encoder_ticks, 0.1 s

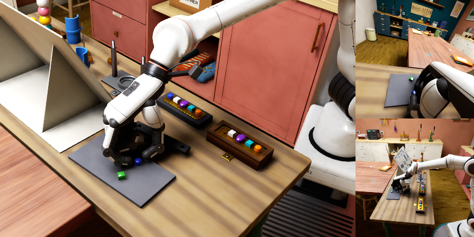R joints 52 15 100 29 44 -44, 546 -409 803, 21 26 -94, 78 -63 -1, 10, tips 24 44 155, 25 89 157, 9 61 105, -14 57 93, -31 55 85. Torso joints 259. Camera 1126 -75 1448, -73 -31 -61, -43 90 6
2642,2215,3190,2379,2545,1543,10,24,44,155,25,89,157,9,61,105,-14,57,93,-31,55,85,259

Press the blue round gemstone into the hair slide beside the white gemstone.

2642,2217,3197,2391,2536,1535,10,25,44,155,25,89,157,9,61,105,-14,57,93,-30,55,84,259
